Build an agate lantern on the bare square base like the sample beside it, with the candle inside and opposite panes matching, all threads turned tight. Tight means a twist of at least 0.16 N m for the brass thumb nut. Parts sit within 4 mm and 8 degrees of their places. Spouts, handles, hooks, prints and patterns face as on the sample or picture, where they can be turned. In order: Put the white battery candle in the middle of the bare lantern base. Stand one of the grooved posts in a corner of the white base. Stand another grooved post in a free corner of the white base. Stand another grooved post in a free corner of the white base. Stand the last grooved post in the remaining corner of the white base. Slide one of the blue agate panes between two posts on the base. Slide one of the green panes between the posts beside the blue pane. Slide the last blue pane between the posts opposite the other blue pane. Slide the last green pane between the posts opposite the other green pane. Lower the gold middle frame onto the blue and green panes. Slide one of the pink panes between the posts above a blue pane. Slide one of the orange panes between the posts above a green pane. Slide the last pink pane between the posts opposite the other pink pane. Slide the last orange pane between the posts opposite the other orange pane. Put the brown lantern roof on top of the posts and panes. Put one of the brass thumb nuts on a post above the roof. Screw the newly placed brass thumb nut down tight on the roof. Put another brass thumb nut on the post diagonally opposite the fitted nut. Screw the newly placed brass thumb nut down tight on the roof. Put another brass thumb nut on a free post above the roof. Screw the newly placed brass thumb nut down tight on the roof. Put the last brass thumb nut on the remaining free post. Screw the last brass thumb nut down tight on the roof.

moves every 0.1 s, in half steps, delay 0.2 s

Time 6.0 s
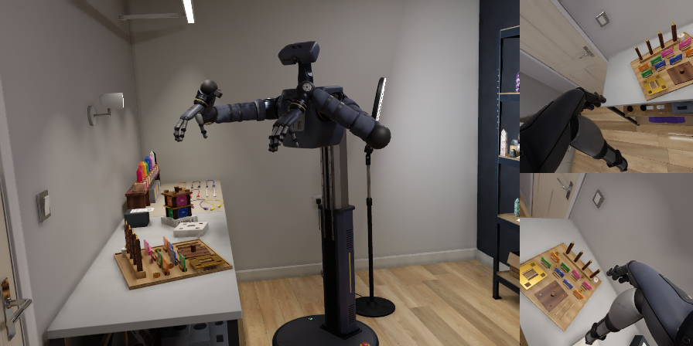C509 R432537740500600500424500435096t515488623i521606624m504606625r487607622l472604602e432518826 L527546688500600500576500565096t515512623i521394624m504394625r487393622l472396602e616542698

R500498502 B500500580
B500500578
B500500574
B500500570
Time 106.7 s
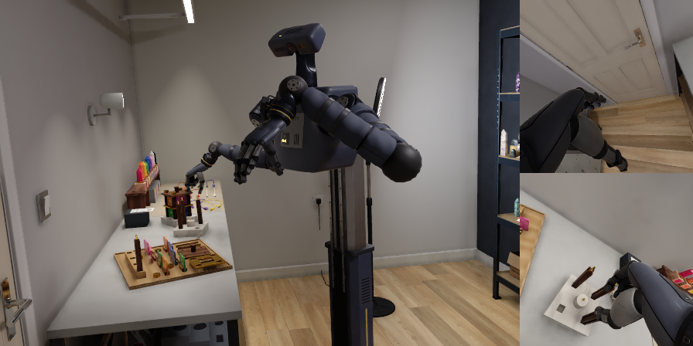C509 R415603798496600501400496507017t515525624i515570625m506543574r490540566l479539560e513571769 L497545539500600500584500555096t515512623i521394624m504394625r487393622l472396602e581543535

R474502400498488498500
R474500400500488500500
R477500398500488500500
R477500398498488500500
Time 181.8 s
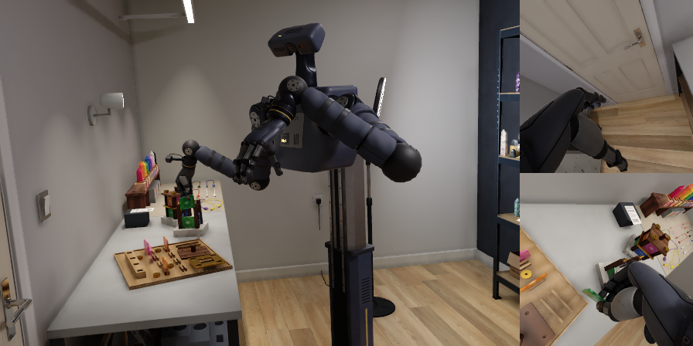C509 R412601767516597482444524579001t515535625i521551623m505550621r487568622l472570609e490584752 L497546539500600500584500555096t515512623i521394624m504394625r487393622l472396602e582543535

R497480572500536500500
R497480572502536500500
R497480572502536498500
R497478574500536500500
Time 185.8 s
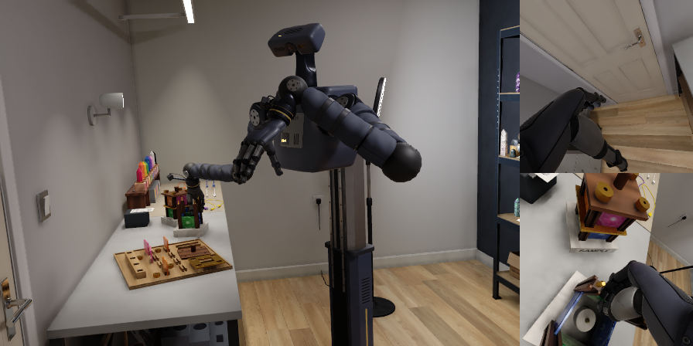C509 R409633816498597474501526597001t515535625i521551623m505550620r487568622l472570609e475576757 L497546539500600500584500555096t515512623i521394624m504394625r487393622l472396602e582543535

Rt501496500i500502500m500504502
Rt503498499m500504501
R500500500t504498499i499502500
Rt502497499i499502500m500504501
Rt499493500i500502500m500504501
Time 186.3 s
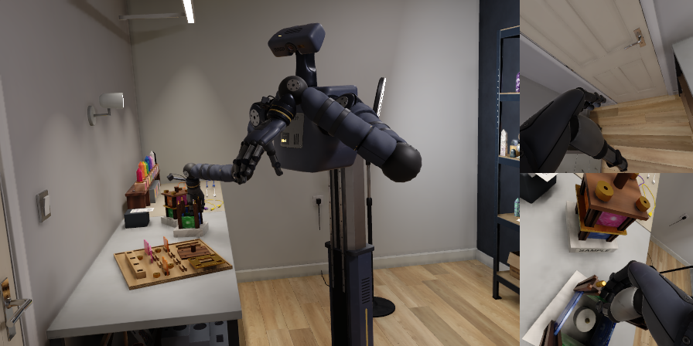C509 R409633816498597474502526597005t517533625i521553623m505553621r487568622l472570609e475576757 L497546539500600500584500555096t515512623i521394624m504394625r487393622l472396602e582543535

Rt497493500i501503500m500505502
Rt497496500i501505501m500505502
Rt498500500i500505502m500505502
Ri500504502
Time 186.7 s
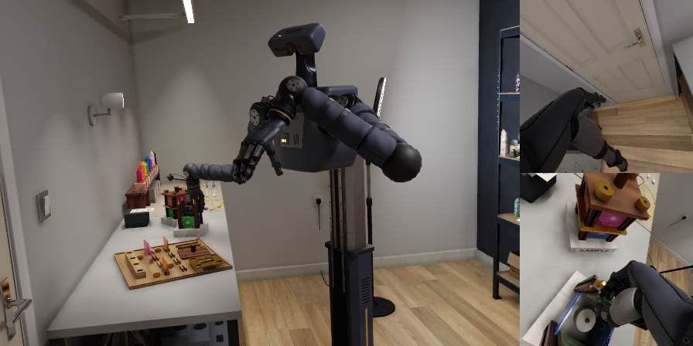C509 R409633816498597474502526597015t516527624i521555623m505558623r487568622l472570609e475576757 L497546539500600500584500555096t515512623i521394624m504394625r487393622l472396602e582543535

Ri500503501m499502501
Ri500502501
hold
R500496500t500498500i500507501m500506501r500501500l500501500
R500482500t500490500i500515500m500514500r500509500l500509500
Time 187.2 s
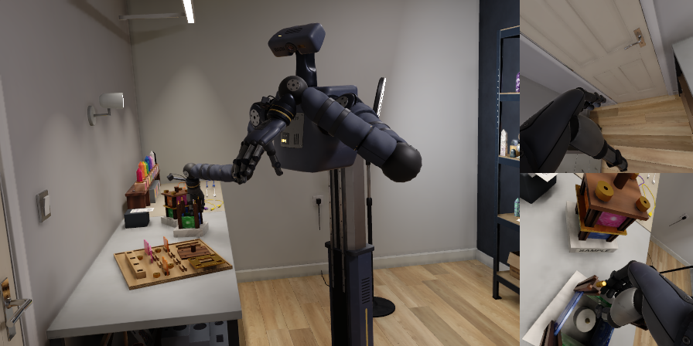C509 R409633816498597474502526597019t515527624i521561625m504562625r487568622l472570609e475576757 L497546539500600500584500555096t515512623i521394624m504394625r487393622l472396602e582543535

R502464500
R502444500
R500430500
R500424500
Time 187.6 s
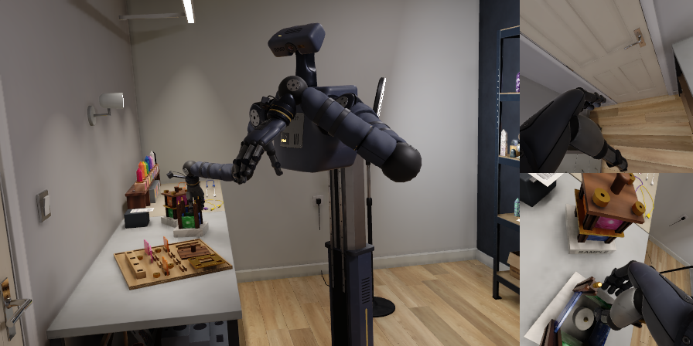C509 R409628816498597474502526597041t515519625i521575626m504574625r487576622l472578610e476575758 L497546540500600500584500555096t515512623i521394624m504394625r487393622l472396602e582543535

R500424498e501482520
R501422496
R501422490500498500500
R505436458500492500500
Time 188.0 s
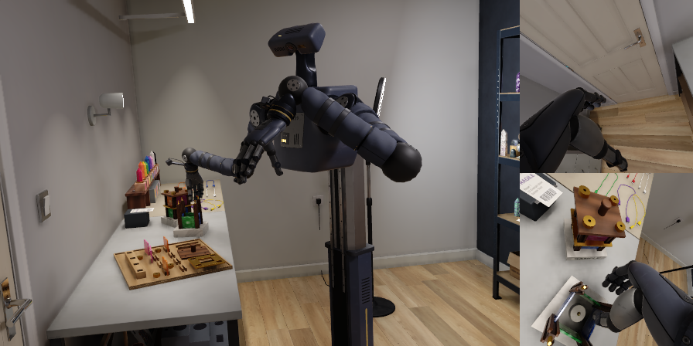C509 R409611816498597474502526597044t515517624i521577625m504576625r487577622l472579609e476572761 L497546539500600500584500555096t515512623i521394624m504394625r487393622l472396602e582543535

R510456423502484498500
R515484399504474499500
R516506391504464501500
R516522389504454501500e560542471
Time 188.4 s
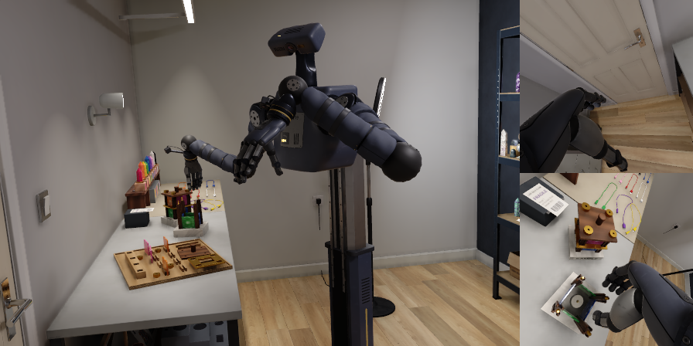C509 R410598805500597476493524597044t515517624i521577625m504576625r487577622l472579609e481577758 L497545540500600500584500555096t515512623i521394624m504394625r487393622l472396602e582543535

R516528391506448501500
R516530391506446503500
R516530391506448503500
R516528391505448505500
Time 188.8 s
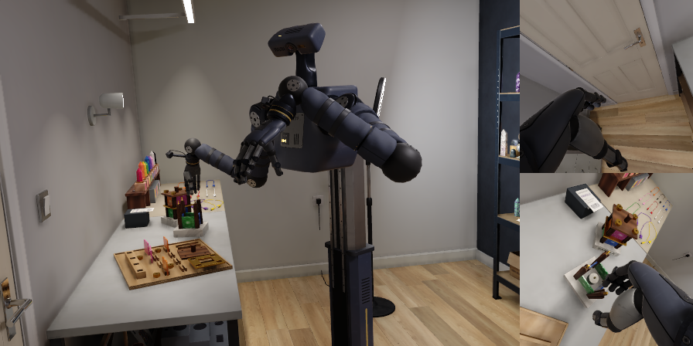C509 R414603781507598483460519590044t515517624i521577625m504576625r487577622l472579609e495585752 L497546539501600500584500555096t515512623i521394624m504394625r487393622l472396602e582543535

R516528391505446505500
R518528391505446505500e560506487
R518528393503448506500e558502491
R518528393503448508500e551500492
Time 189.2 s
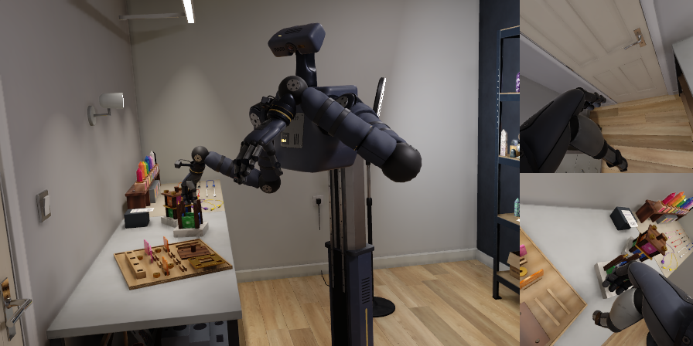C509 R418609757509599492427512568044t515517624i521577625m504576625r487577622l472579609e508589747 L497546539500600500584500555096t515512623i521394624m504394625r487393622l472396602e582543535

R518528393503448508500e545498494
R518528393501448506500e537494497
R516528393501448506500
R516528393501448508500
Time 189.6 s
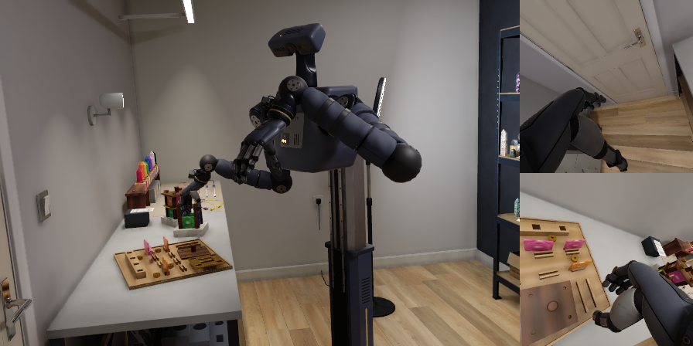C509 R422615734506600498406506534044t515517624i521577625m504576625r487577622l472579609e518588746 L497546540500600500584500555096t515512623i521394624m504394625r487393622l472396602e581543535

R517528395499448508500
R517528395499448510500
R517528395499450510500
R517534397497456506500
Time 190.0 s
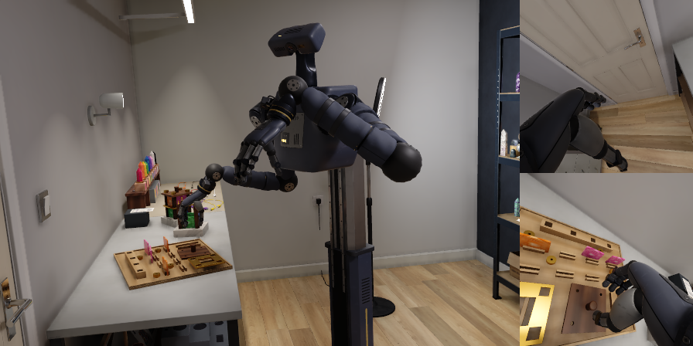C509 R425621711500600500400500495044t515517624i521577625m504576625r487577622l472579609e521587746 L497546539500600500584500555096t515512623i521394624m504394625r487393622l472396602e582543535

R514540403498466504500
R512548421498478504500
R508550440498486502500
R504544466
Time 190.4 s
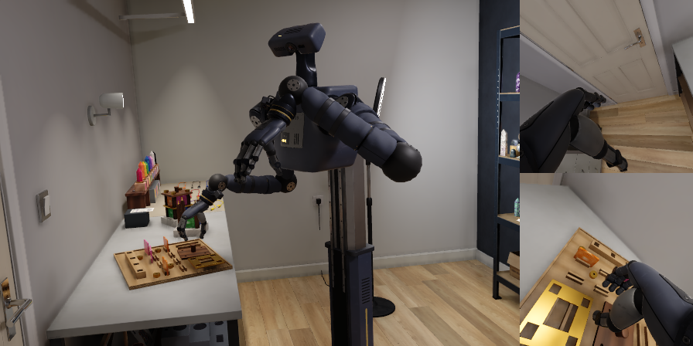C509 R429629689496600499406495466044t515517624i521577625m504576625r487577622l472579609e519589743 L497546539500600500584500555096t515512623i521394624m504394625r487393622l472396602e582543535

R502534486500498502500
R502520498
hold
R500502502
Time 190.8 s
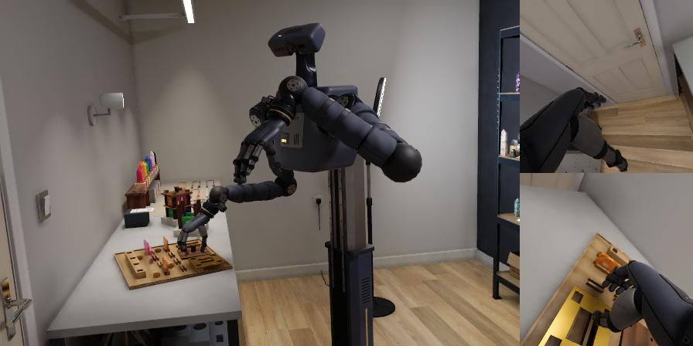C509 R430637682495600498408494461044t515517624i521577625m504576625r487577622l472579609e520591740 L497546539500600500584500555096t515512623i521394624m504394625r487393622l472396602e582543535

hold
R500502500
R498512502500500498500
R498526502
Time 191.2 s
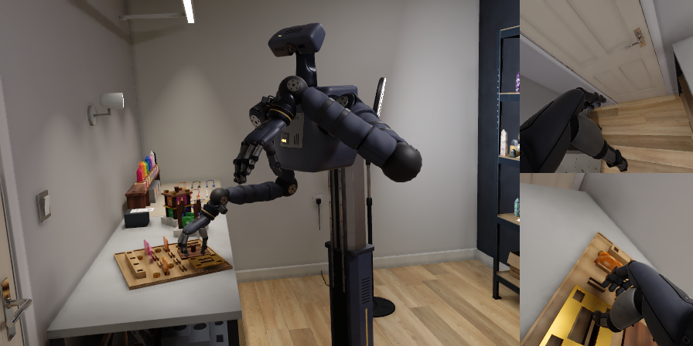C509 R430638682495600498408494461044t515517624i521577625m504576625r487577622l472579609e520591740 L497546539500600500584500555096t515512623i521394624m504394625r487393622l472396602e582543535

R500532502
R500532500
R500528500
R500522500
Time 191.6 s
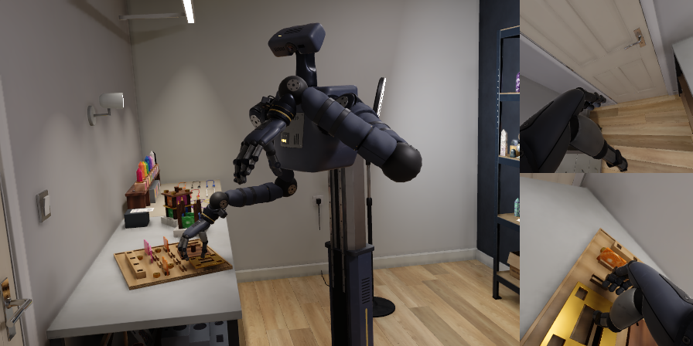C509 R430644682496600498408495461044t515517624i521577625m504576625r487577622l472579609e520591739 L497546539500600500584500555096t515512623i521394624m504394625r487393622l472396602e582543535

R502514500
hold
R500500500
hold
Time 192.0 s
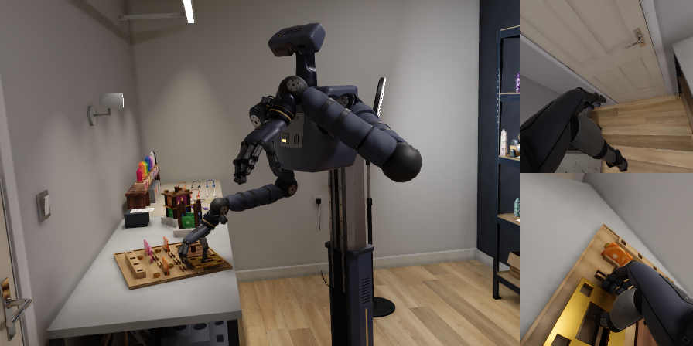C509 R430648682495600498408495461044t515517624i521577625m504576625r487577622l472579609e520591738 L497546539500600500584500555096t515512623i521394624m504394625r487393622l472396602e582543535

Rt500509500i500493500m500493500r500504500l500504500
Rt500514500i500489500m500490500
hold
Rt500510500i500495500
Rt500514498i500495499m501495500
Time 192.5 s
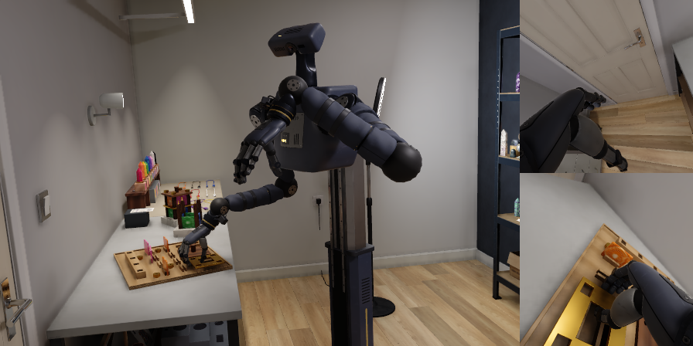C509 R430647682495600498408495461028t515526625i521569626m504569625r487580622l472582609e520591738 L497546539500600500584500555096t515512623i521394624m504394625r487393622l472396602e582543535

Rt500518496i500492498m501492499
Rt501522494i500490498m501490499
Rt500521494i500487497m501487497
Ri500485496m501485495
Ri499483495m500485494
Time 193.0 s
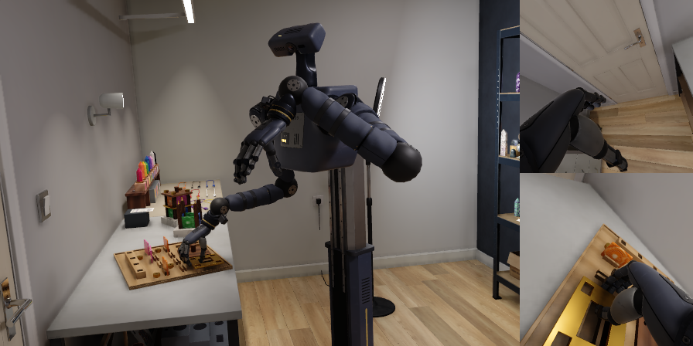C509 R430647682495600498408495461026t515527626i521568626m504568627r487581622l472583609e520591738 L497546539500600500584500555096t515512623i521394624m504394625r487393622l472396602e582543535

hold
hold
R500494500
R500484500
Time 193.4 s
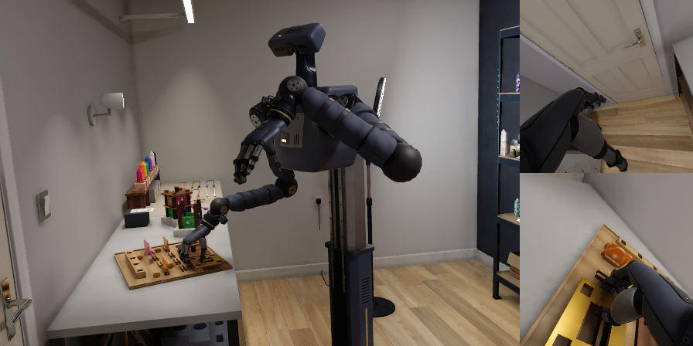C509 R430647682496600498408495461026t514526626i521566626m504567626r487581622l472583609e520592738 L497546539500600500584500555096t515512623i521394624m504394625r487393622l472396602e582543535

R500470500
R499458504
R496442516
R492430533500502498500
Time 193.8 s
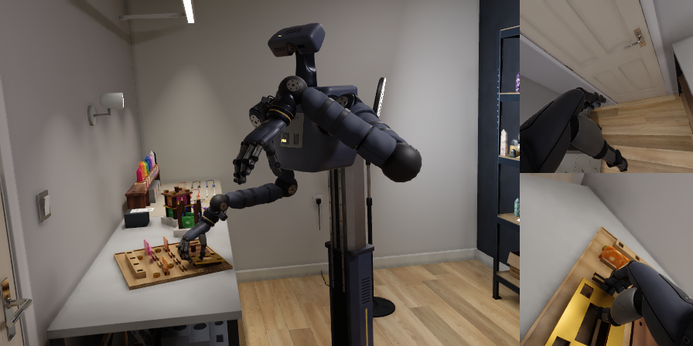C509 R430642683495600498408495461026t514524626i521565625m504565626r487581622l472583609e520591740 L497546539500600500584500555096t515512623i521394624m504394625r487393622l472396602e582543535

R485430559500504498500
R478440580500508498500
R474452593500510498500
R471462599500510498500
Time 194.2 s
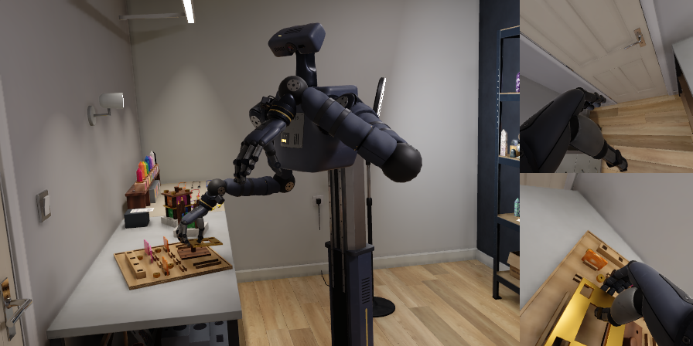C509 R427627694496600498407496465026t514524626i521565625m504565626r487581622l472583609e517586749 L497546539500600500584500555096t515512623i521394624m504394625r487393622l472396602e582543535

R471468599502512498500
R473472601502514498500
R473472601500514498500
R473472601500512498500
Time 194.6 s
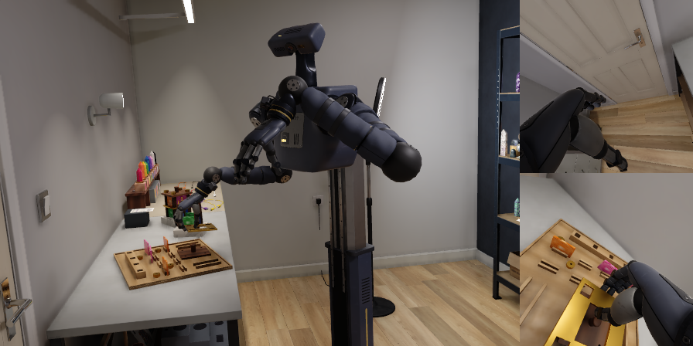C509 R421620716497600499404497473026t514524626i521565625m504565626r487581622l472583609e516578761 L497546540500600500584500555096t515512623i521394624m504394625r487393622l472396602e582543535

R473472601502512498500
R473472601502514498500
R473472601502514496500
R473472601501512496500
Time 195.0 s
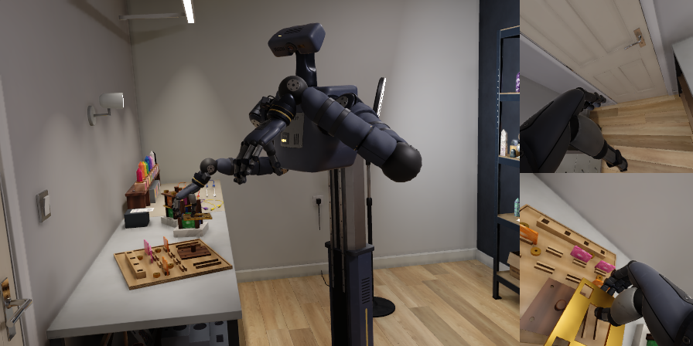C509 R414614739498600499402498483026t514524626i521565625m504565626r487581622l472583609e515570768 L497545540500600500584500555096t515512623i521394624m504394625r487393622l472396602e582543535

R473470601500512498500
R473470601502514498500
R473472599502514498500
R473472601500512498500
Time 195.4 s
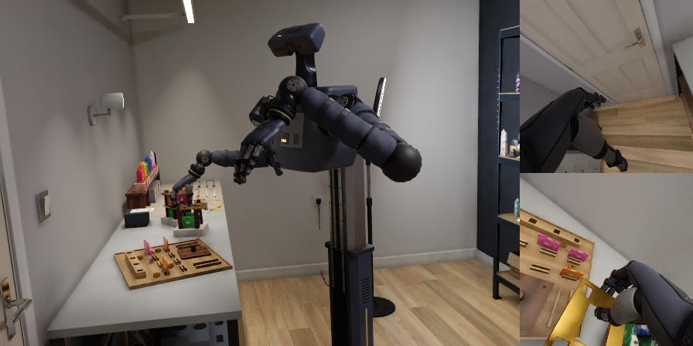C509 R408608761500600499400500492026t514524626i521565625m504565626r487581622l472583609e511564774 L497546540500600500584500555096t515512623i521394624m504394625r487393622l472396602e582543535

R473470601500512498500
R473472601502512498500
R473476599502510498500
R474482597500508498500
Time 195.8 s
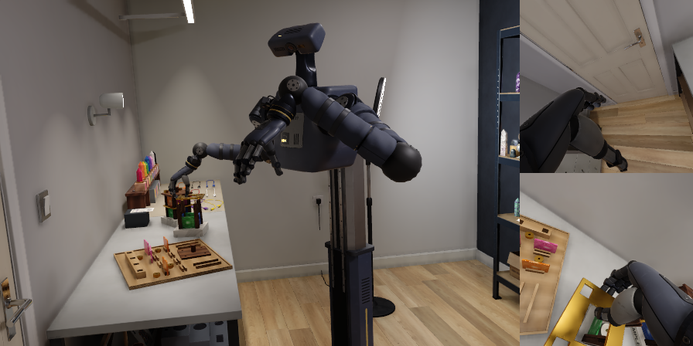C509 R402602784501600499400501502026t514524626i521565625m504565626r487581622l472583609e505559777 L497545540500600500584500555096t515512623i521394624m504394625r487393622l472396602e582543535

R477498586500506498500
R481516568502504498500
R489526541
R496526518
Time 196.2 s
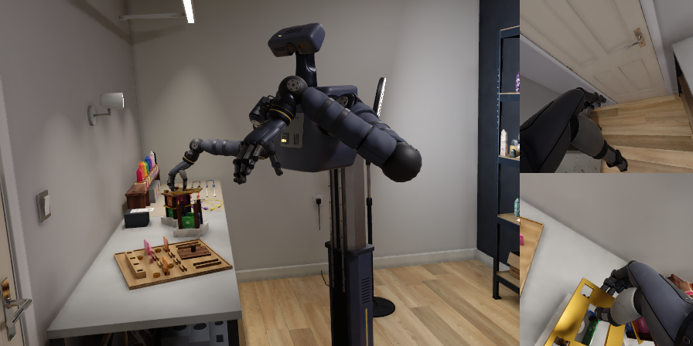C509 R397602803503600499400503506026t514524626i521565625m504565626r487581622l472583609e495556779 L497545540500600500584500555096t515512623i521394624m504394625r487393622l472396602e582543535

R499514504
hold
hold
hold
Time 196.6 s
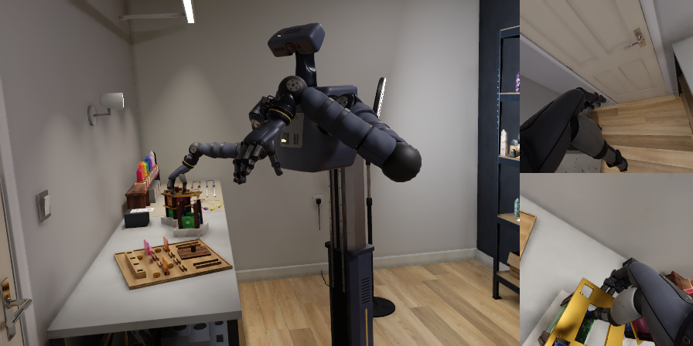C509 R396606805503600500400503506026t514524626i521565625m504565626r487581622l472583609e494556778 L497546540500600500584500555096t515512623i521394624m504394625r487393622l472396602e582543535

R500508498504502499500
R499516496506504497500
R499524496506504497500e500500500
R498528498e498500500
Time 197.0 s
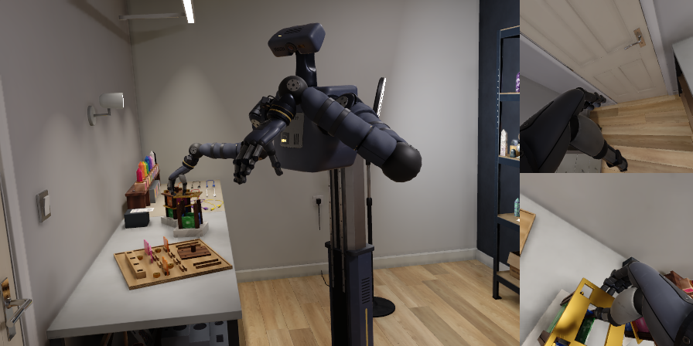C509 R396608805504600502400504508026t514524626i521565625m504565626r487581622l472583609e494557778 L497545540500600500584500555096t515512623i521394624m504394625r487393622l472396602e582543535

R500524498
R500516500
R500514500
R500512500
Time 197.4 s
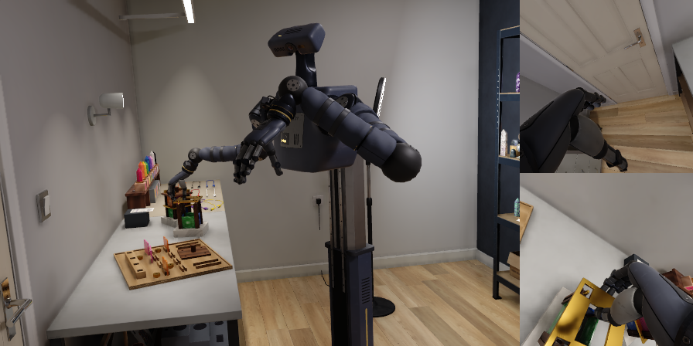C509 R396613805504600504400504509026t514524626i521565625m504565626r487581622l472583609e493557778 L497546540500600500584500555096t515512623i521394624m504394625r487393622l472396602e582543535

R502510500
R502510498
R500510498
R500512500
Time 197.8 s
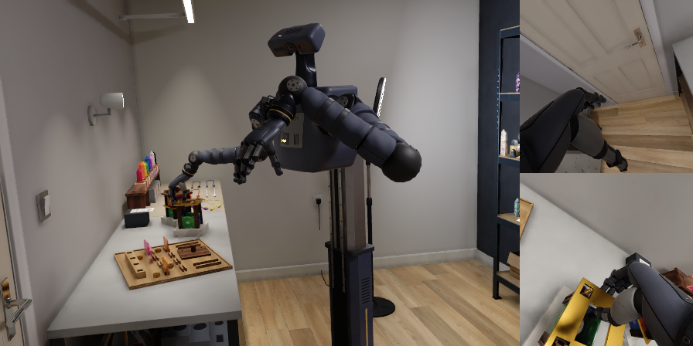C509 R396616805504600504400504509026t514524626i521565625m504565626r487581622l472583609e493558777 L497546540500600500584500555096t515512623i521394624m504394625r487393622l472396602e582543535

R502518500
R502526500
R504534502
R504540502
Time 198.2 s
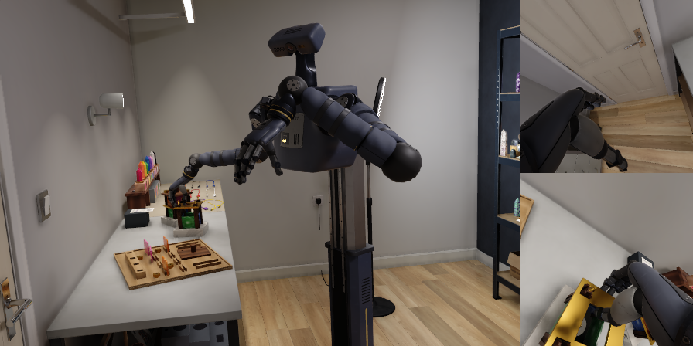C509 R396620805504600504400504509026t514524626i521565625m504565626r487581622l472583609e492560776 L497546540500600500584500555096t515512623i521394624m504394625r487393622l472396602e582543535

R504536501
R504528501
R502518500
R502512502
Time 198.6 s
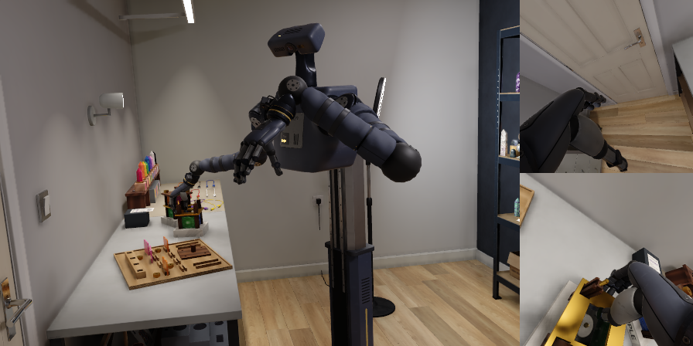C509 R397628805504600503400504509026t514524626i521565625m504565626r487581622l472583609e491563774 L497546540500600500584500555096t515512623i521394624m504394625r487393622l472396602e582543535

hold
hold
R502500500
hold
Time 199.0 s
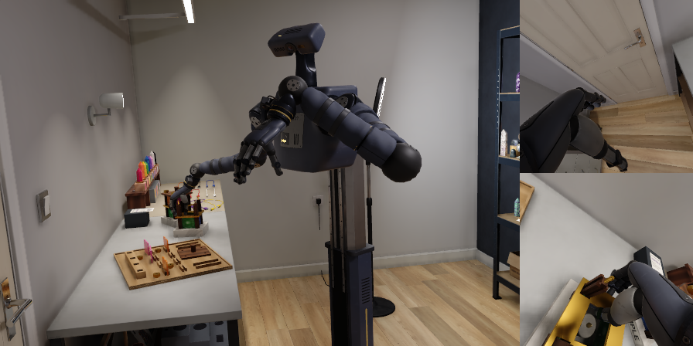C509 R397630805504600504400504509026t514524626i521565625m504565626r487581622l472583609e490564773 L497546539500600500584500555096t515512623i521394624m504394625r487393622l472396602e582543535

Rt501491500i500508500m500508500
Rt502480498i499510499m500510499
Rt503479498i499508499
Rt501485497i499511499m500512499
R500500500t499502499i500507500m500506500
Rt499511500i501504501m500502500
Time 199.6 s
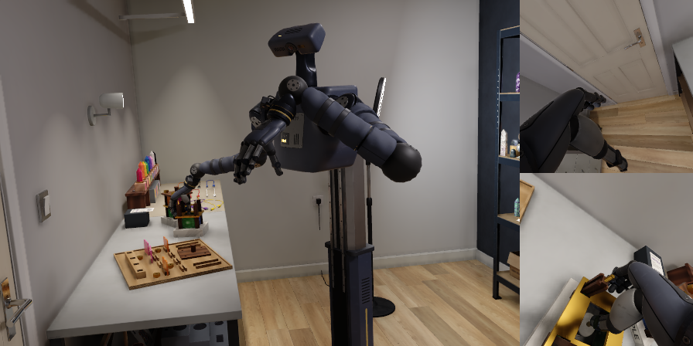C509 R397630805504600504400504509055t516505624i520574624m504576625r487581622l472583609e490564773 L497546540500600500584500555096t515512623i521394624m504394625r487393622l472396602e582543535

Rt499512501i501500501m500498501
Rt500509501
Ri500499500
Rt500502500
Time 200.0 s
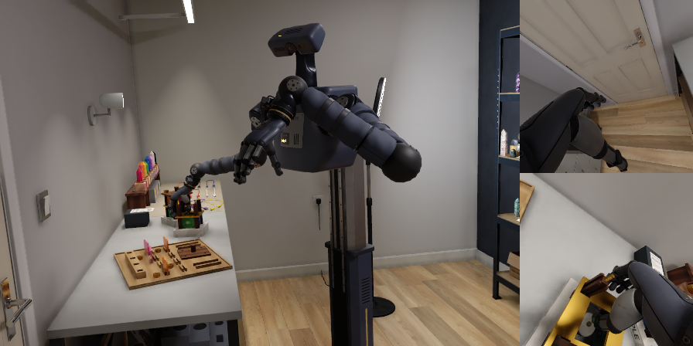C509 R397630805504600504400504509047t515516625i521579625m504578625r487581622l472583609e490564773 L497546540500600500584500555096t515512623i521394624m504394625r487393622l472396602e582543535

hold
hold
R500482500t500508500i500492501m500491500r500492500l500493500
R500464500t500510500i500488501m500488500r500488500l500489500
R500446500t500506500i500488500m500492500r500488500l500489500
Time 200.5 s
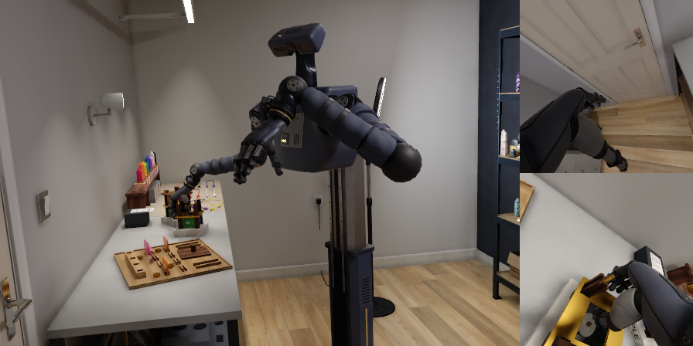C509 R397628805504600503400504509042t515519625i521577625m504576626r487579622l472581610e491563774 L497546540500600500584500555096t515512623i521394624m504394625r487393622l472396602e582543535

R500434500t500504500m500495500r500495500l500491500
R500428500t500503499m500498499r500496500
R500428498t500508498i500497499m500497499
R500430488t500501500i500499500m500499500
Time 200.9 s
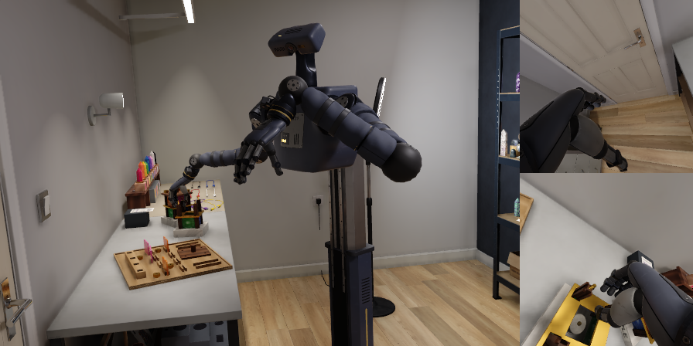C509 R397615805504600504400504509024t515527625i521565625m504566626r487568622l472569610e493558777 L497546539500600500584500555096t515512623i521394624m504394625r487393622l472396602e582543535

R495436473t500503500i500498500m500499500
R491462444498496498500t500497501i500502500m500500501
R487492414498492498500e500496502
R485514399501490496500i500502500
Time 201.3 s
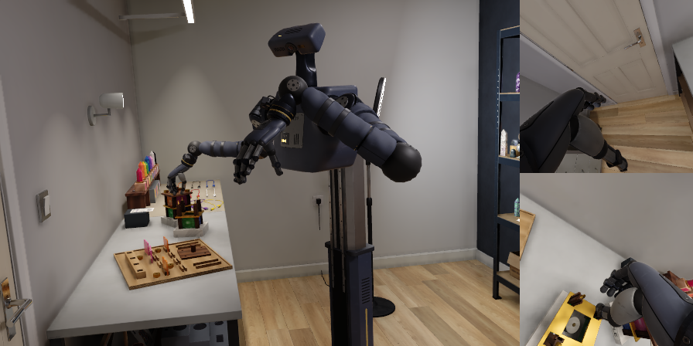C509 R396602799505600503400504508019t515531624i521564625m504565625r487566622l472568610e495555779 L497545540500600500584500555096t515512623i521394624m504394625r487393622l472396602e582543535

R483522399501488494500
R483526399499488494500m500500499
R485528399499486494500
R485528399499486494500
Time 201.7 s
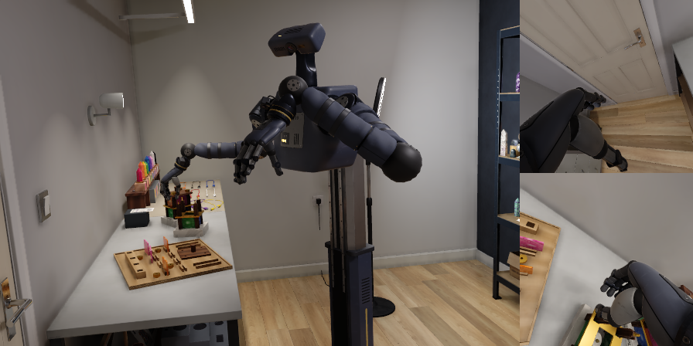C509 R393606776508600504400508500022t515529624i521566625m504565626r487566622l472568610e492556778 L497546539500600500584500555096t515512623i521394624m504394625r487393622l472396602e582543535

R485528399499486496500
R485528399499486496500
R485526399501486494500
R484526401501486494500
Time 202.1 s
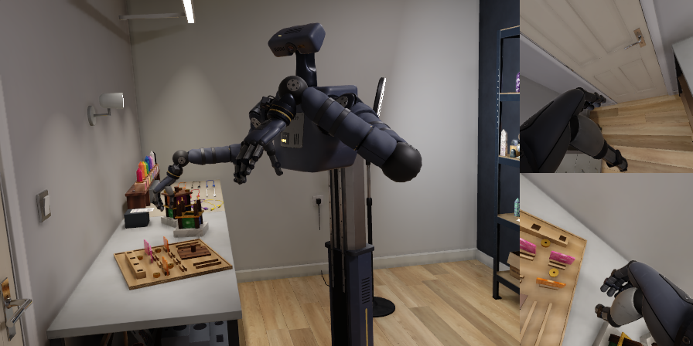C509 R389613754512599505401512489022t515528624i521566625m504565625r487566622l472568610e484557776 L497546540500600500584500555096t515512623i521394624m504394625r487393622l472396602e582543535

R484528401501486494500
R485528399501486494500
R485528399499488496500
R484528401499488496500
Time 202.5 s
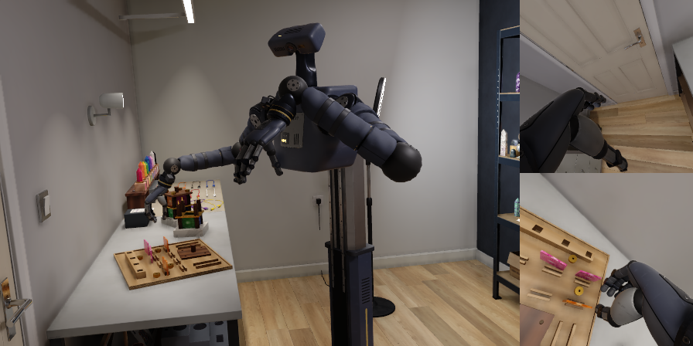C509 R386619732516598508404518479022t515528624i521566625m504565625r487566622l472568610e472558770 L497545540500600500584500555096t515512623i521394624m504394625r487393622l472396602e582543535

R486530403501490496500
R488530416500492498500
R490532434500496498500
R495530459
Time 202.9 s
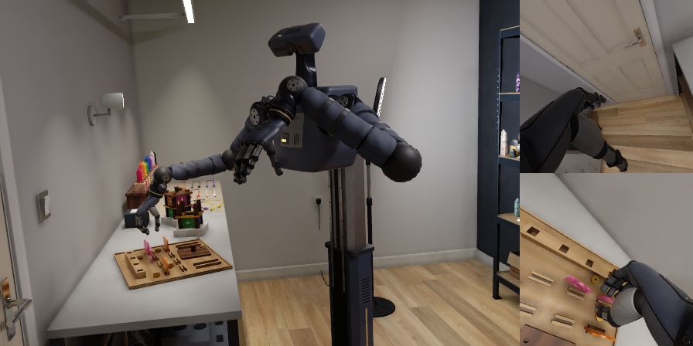C509 R383625712518598510406520471022t515528624i521566625m504565625r487566622l472568610e463566759 L497546539500600500584500555096t515512623i521394624m504394625r487393622l472396602e582543535

R499524478
R499514492
hold
hold
